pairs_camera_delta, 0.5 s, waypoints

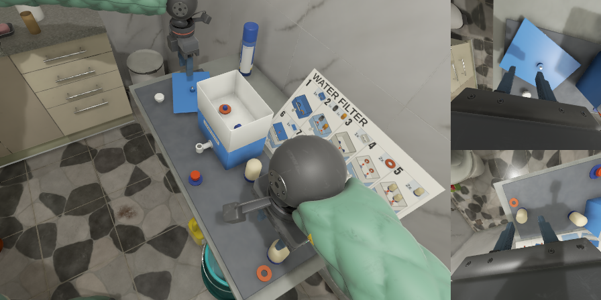R 84 143 497, -5 56 83, -48 -74 47, 49. L -125 -264 876, -5 56 82, 48 74 -47, 42. Camera 664, 5 -57 -82

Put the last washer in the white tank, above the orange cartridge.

R: position x=+6 y=+86 z=+49 rotation rx=-0.4 ry=+0.0 rz=+0.0 | L: position x=+0 y=+0 z=+0 rotation rx=-0.1 ry=+0.0 rz=+0.0
